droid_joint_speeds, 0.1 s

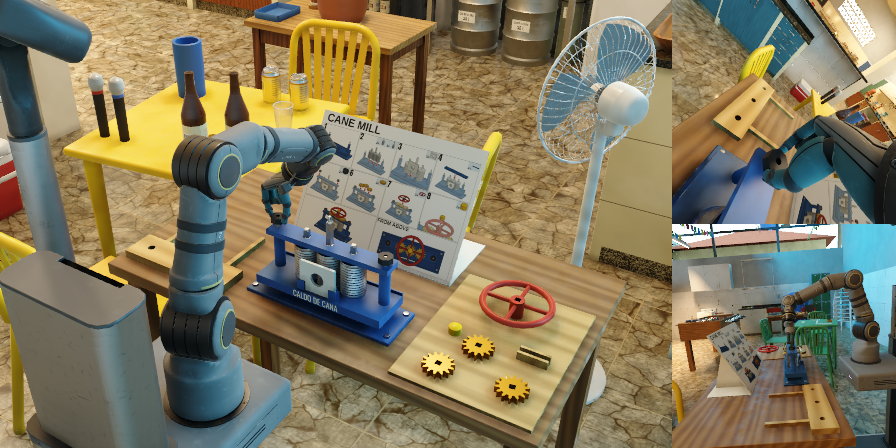R joints -19 10 -18 103 43 66 -96, 443 121 163, 0 -2 -100, 18 98 -2, 16, tips 14 19 105, 13 56 105, 5 38 53. Torso joints 475. Base. Camera -652 -720 985, 72 46 -52, 53 -85 0

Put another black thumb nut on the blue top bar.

[0.00, 0.02, 0.01, 0.03, 0.02, -0.04, -0.04, 0.99, 0.000, 0.000, 0.000, 0.000, 0.000, 0.000, 0.000, 0.000, 0.000, 0.000, 0.000, 0.000, 0.00]
